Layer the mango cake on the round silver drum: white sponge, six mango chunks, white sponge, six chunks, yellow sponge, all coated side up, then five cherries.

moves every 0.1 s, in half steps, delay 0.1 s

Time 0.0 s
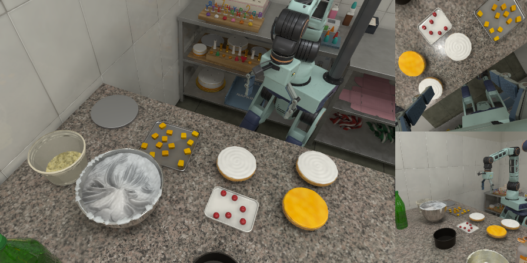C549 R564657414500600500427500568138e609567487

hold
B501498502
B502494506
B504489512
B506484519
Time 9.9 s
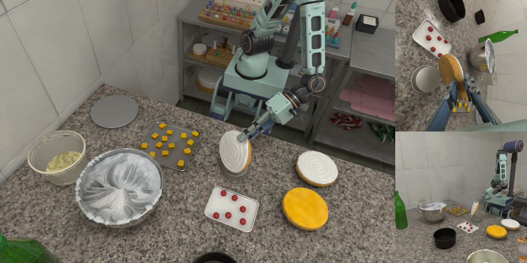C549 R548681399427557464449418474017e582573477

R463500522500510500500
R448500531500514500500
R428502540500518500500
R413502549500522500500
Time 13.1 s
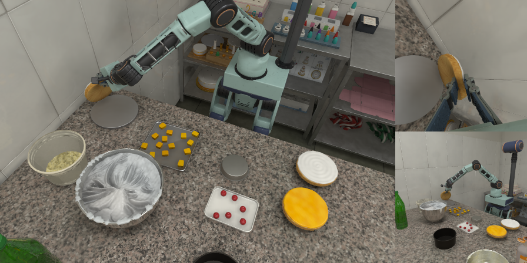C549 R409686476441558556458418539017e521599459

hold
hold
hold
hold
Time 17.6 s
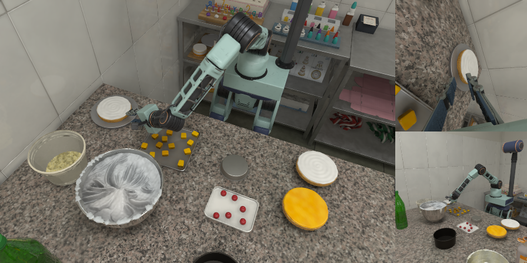C549 R443710445439559553454419537030e538606441

R536500468478494469500
R536500468478492469500
R536500470478492469500
R536500470478492467500
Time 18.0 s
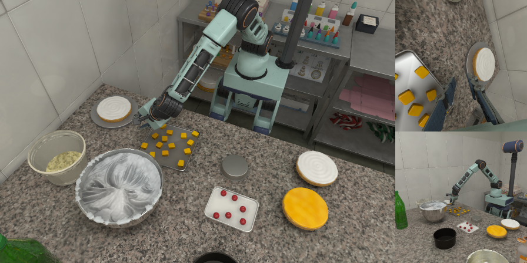C549 R452709438452579539435439545033e534595453

R536500468478492467500
R536498468478494469500
R538500468478494469500
R538500468476492467500
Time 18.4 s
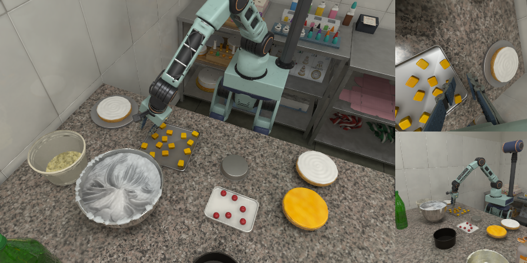C549 R460709431471593523421463548033e529590463

R536500470476492469500
R532502472478494471500
R529508476482494475500
R517514485489496485500
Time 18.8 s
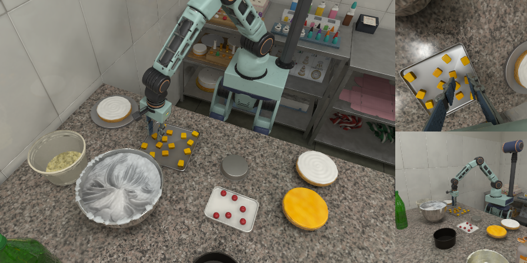C549 R468709424492600505412490547033e523588472

R509514491496498492500
R504510496498500496500
hold
hold
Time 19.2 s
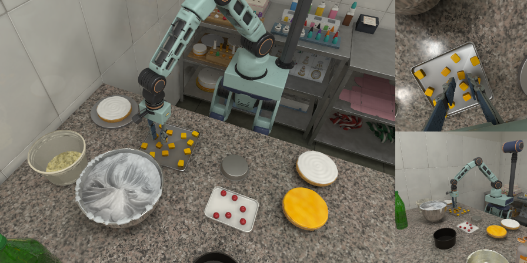C549 R470711422500600500411500546033e519590474

hold
R500508500
R500518502
R500532502
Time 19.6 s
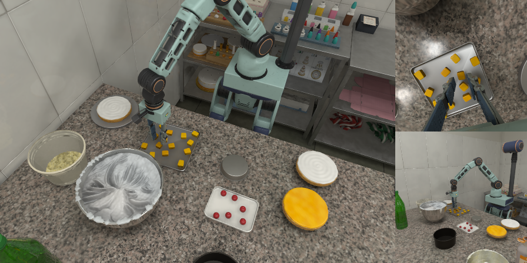C549 R470712422500600500411500546033e519590473

R500538500
R500532500
R500520500
hold
